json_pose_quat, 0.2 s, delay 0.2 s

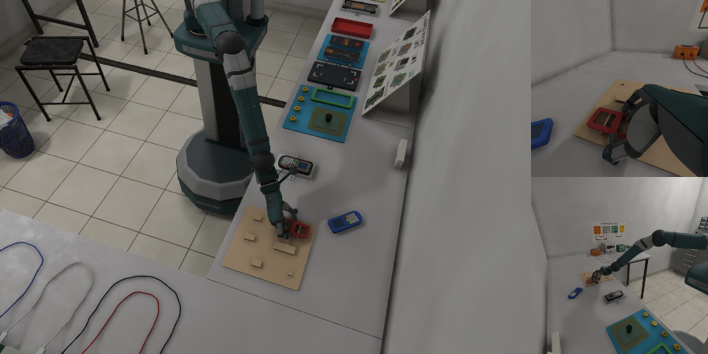R 651 533 792, 2 66 -75, 100 -2 1, 30, tips 16 16 107, 16 79 108, 6 43 74. Base. Camera 1257 623 1863, -58 -18 -80, -31 95 1
{"arm": {"position": [0.651, 0.533, 0.792], "rotation": [0.242, -0.668, -0.656, -0.255], "gripper": 0.030, "thumb": [0.016, 0.016, 0.107], "index": [0.016, 0.079, 0.108], "middle": [0.006, 0.043, 0.074]}, "base": [0.000, 0.000, 0.000]}

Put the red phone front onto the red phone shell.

{"arm": {"rotation": [0.241, -0.669, -0.655, -0.256], "gripper": 0.024, "thumb": [0.016, 0.019, 0.106], "index": [0.016, 0.073, 0.107]}, "base": [0.000, 0.000, -0.001]}
